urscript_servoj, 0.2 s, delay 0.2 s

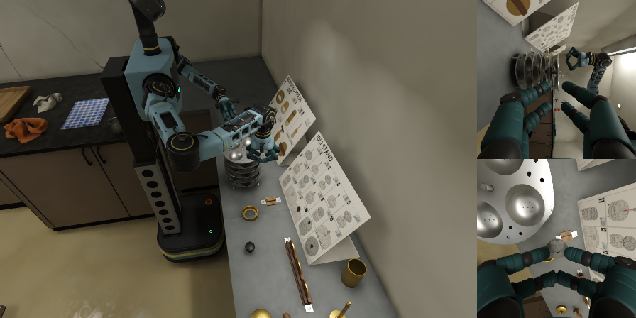R joints 62 76 -67 113 82 -89 51, 424 -344 209, 1 -1 -100, 97 -26 1, 16, tips 19 -15 108, 19 17 109, -19 6 108, -19 -6 108. L joints 1 54 -44 116 144 -33 68, 341 25 182, 18 -98 -5, -1 -6 100, 15, tips 19 15 131, 19 -16 131, -19 -16 131, -19 15 131. Torso joints 830. Base. Camera 256 -1080 945, 7 72 -69, 99 -14 -5
servoj([1.0906, 1.3290, -1.1613, 1.9718, 1.4342, -1.5543, 0.8841]) # right
rq_move(218) # right
set_thumb([0.019, -0.015, 0.108]) # right
set_index([0.019, 0.017, 0.109]) # right
set_middle([-0.019, 0.006, 0.108]) # right
set_ring([-0.019, -0.006, 0.108]) # right
servoj([0.0111, 0.9347, -0.7708, 2.0162, 2.5071, -0.5755, 1.1796]) # left
rq_move(221) # left
set_thumb([0.019, 0.015, 0.131]) # left
set_index([0.019, -0.016, 0.131]) # left
set_middle([-0.019, -0.016, 0.131]) # left
set_ring([-0.019, 0.015, 0.131]) # left
set_torso([0.830])
set_base([0.000, 0.000, 0.0000])

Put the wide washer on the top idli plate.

servoj([1.1430, 1.2839, -1.2018, 2.2211, 1.4601, -1.5929, 0.8458]) # right
rq_move(252) # right
set_thumb([0.019, -0.012, 0.106]) # right
set_index([0.019, 0.010, 0.105]) # right
set_middle([-0.019, 0.001, 0.105]) # right
set_ring([-0.019, -0.001, 0.105]) # right
servoj([0.0089, 0.9337, -0.7681, 2.0143, 2.5090, -0.5779, 1.1774]) # left
set_thumb([0.019, 0.016, 0.131]) # left
set_index([0.019, -0.015, 0.131]) # left
set_ring([-0.019, 0.015, 0.132]) # left
set_base([0.000, 0.000, 0.0001])
